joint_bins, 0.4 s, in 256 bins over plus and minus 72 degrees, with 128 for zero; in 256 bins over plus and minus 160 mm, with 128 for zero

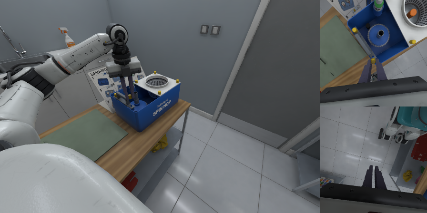R joints 115 64 -88 118 -68 105 -127, 362 -279 310, 0 2 -100, -7 100 2, 9. L joints 78 69 -58 95 -93 110 83, 440 431 244, 0 0 -100, 86 -51 0, 17. Torso joints 391. Base. Head 34 40. Camera 140 48 569, 63 43 -65, 56 -83 0

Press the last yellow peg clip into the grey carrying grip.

128 128 128 128 128 128 128 19 127 128 128 128 128 127 128 15 128 128 128 128 128 128
